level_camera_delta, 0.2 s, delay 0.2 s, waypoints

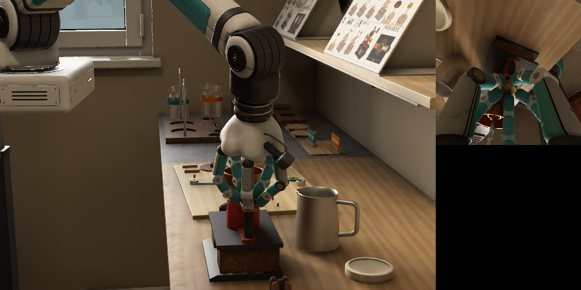R 50 343 1123, -2 96 28, -89 -15 43, 23, tips 0 -21 145, 19 -8 145, 10 17 143, -10 15 144, -17 -4 143. Base. Camera 488, 0 22 97, 100 1 0

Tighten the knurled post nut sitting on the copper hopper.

R500501500501466490507t500498501i504500502m505505503r498501502l499498503 B499499500
